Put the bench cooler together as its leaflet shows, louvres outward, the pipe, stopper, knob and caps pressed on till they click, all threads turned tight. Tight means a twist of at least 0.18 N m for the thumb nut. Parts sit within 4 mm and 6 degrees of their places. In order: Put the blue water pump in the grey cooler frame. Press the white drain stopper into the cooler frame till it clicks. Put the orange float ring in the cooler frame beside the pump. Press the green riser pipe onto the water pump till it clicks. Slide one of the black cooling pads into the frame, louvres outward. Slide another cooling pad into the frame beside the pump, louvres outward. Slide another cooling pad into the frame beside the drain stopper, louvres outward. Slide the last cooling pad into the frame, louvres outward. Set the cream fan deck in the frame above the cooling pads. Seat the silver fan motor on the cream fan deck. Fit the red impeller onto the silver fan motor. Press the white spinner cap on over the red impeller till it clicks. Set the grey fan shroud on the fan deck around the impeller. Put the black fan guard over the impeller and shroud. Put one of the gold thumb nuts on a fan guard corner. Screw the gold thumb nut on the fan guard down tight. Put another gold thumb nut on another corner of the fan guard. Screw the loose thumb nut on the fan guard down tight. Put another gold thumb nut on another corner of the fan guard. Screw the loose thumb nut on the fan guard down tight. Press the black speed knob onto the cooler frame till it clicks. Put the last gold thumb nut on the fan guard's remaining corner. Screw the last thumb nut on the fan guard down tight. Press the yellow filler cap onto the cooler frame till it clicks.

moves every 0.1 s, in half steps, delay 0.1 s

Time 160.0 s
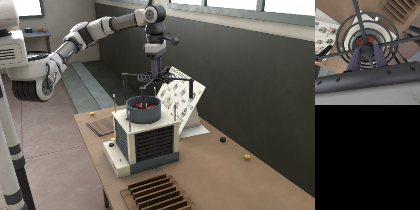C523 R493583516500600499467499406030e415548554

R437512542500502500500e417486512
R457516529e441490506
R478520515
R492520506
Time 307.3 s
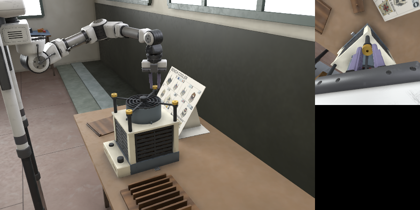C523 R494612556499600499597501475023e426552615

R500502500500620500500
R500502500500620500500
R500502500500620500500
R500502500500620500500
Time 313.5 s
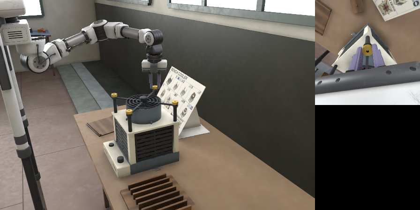C523 R494612556499600499596501472023e426552615

R500500500500618500500
R500500500500618500500
R500500500500620500500
R500500500500620500500
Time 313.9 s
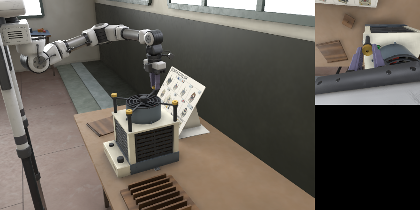C523 R494612556499600499544500410023e427556615

R500500500500618500500
R498500501500618500500
R498500501500618500500
R498500501500620500500e504522502
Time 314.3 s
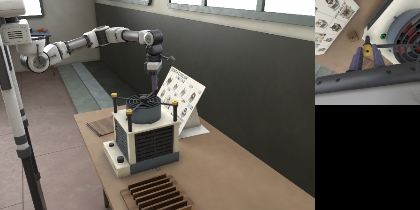C523 R494612556499600499462499407023e427559616

R498500501500620500500
R498500501500618500500
R498500501500618500500
R500500503500618500500
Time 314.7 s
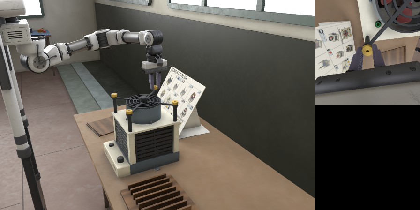C523 R494612556499600499406499467023e428563616

R500500503500620500500
R500500503500618500500
R500500503500618500500
R501500502500618500500
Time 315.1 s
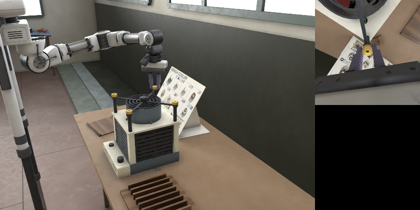C523 R494612556499600499412500548023e428565616

R501500502500620500500
R501500502500620500500
R501500502500618500500
R501500502500618500500e503514500
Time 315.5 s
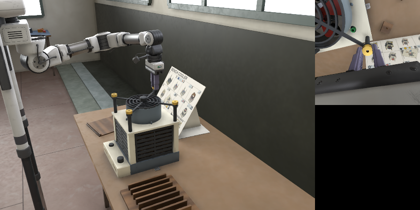C523 R494612556499600499478501597023e429566616

R501500502500618500500
R501500502500612500512
R501500502499576498500
R500500500500536500500
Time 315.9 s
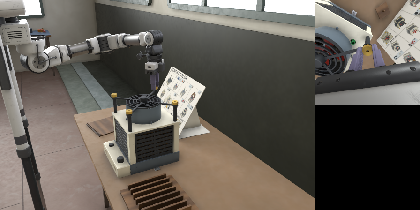C523 R494612556499600499548501588023e429568616

hold
hold
hold
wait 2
R500500500499454498500
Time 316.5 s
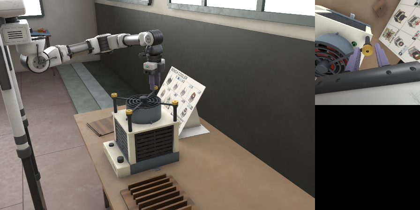C523 R494612556499600499552501585035e429568616

R500500500500406500500
R500500500500382500500
R500500500500382500500
R500500500500382500500
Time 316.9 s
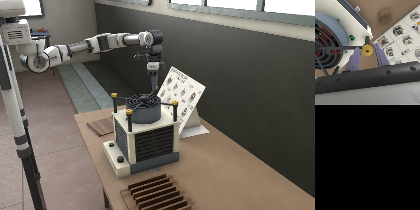C523 R494612556499600499492501600035e429567616

R500500500500382500500e500498500
R500500500500382500500
R500500500500380500500
R501500502500380500500
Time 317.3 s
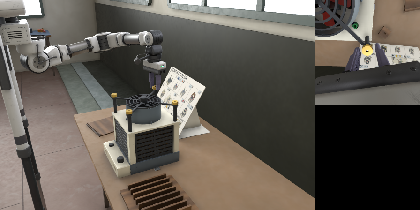C523 R494612556499600499421500561035e429565616

R500498500500382500500
R500500500500382500500
R500500500500382500500
R500500500499382498500
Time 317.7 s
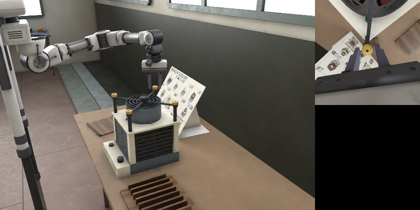C523 R494612556499600500402499481035e428563616

R500498500499380498500
R500500500500380500500
R501500502500382500500
R500500500500382500500
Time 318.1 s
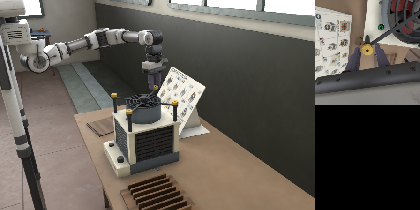C523 R494612556499600499449499414035e428560616

R500500500500382500500
R500500500500382500500e497490500
R500500500500382500500
R500500500500380500500
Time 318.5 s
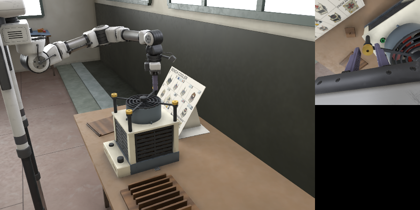C523 R494612556499600499530500404035e427557615

R500500500500380500500
R500500500500382500500
R500500500500382500500
R500500500500382500500
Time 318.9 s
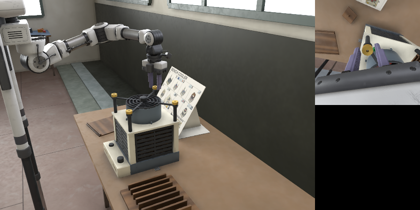C523 R494612556499600499591501458035e426553615

R500498500500388500479
R500500500500424500500
R500500500500472500500
R500502500500538500500
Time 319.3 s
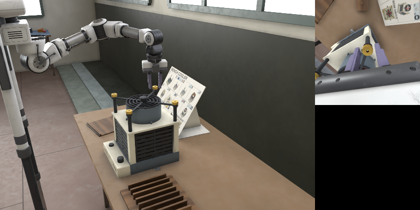C523 R494612556499600499598501522028e426550614

R500500500500588500500e503524508
R500500500500614500500
R500500500500618500500
R500500500500618500500
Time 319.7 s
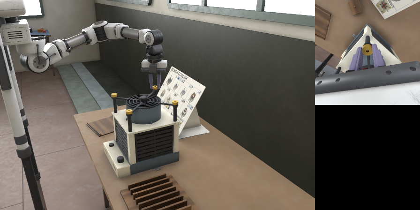C523 R494612556499600499593501462023e427554615

R500500500500620500500
R500500500500620500500
R500500500500618500500
R500500500500618500500
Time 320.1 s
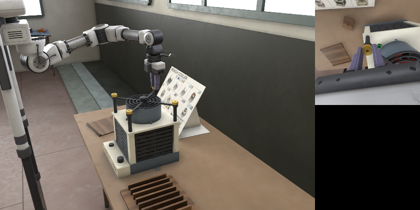C523 R494612556499600499534500406023e427558615

R500500500500618500500
R498500501500620500500
R498500501500620500500
R500500503500618500500
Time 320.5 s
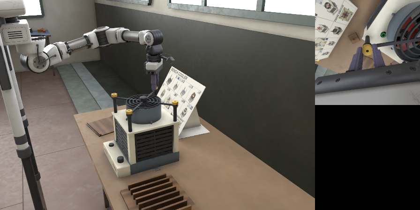C523 R494612556499600499452499412023e428560616

R500500500500618500500e504520502
R500500500500618500500
R501500502500620500500
R500500503500620500500
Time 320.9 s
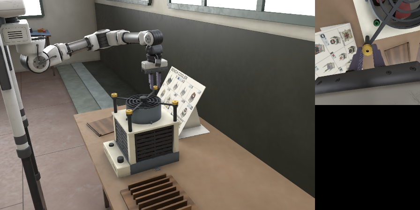C523 R494612556499600499403499477023e428564616

R500500503500618500500
R501500502500618500500
R501500502500618500500
R501500502500618500500
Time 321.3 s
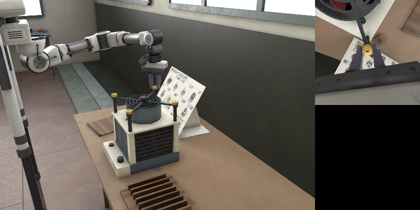C523 R494612556499600499418500557023e429566616

R501500502500618500500
R501500502500620500500
R501500502500620500500
R501500502500618500500e503514500
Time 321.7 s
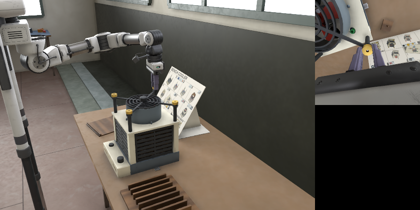C523 R494612556499600499488501599023e429567616

R501500502500610500512
R501500502500576500500
R500500500500536500500
hold
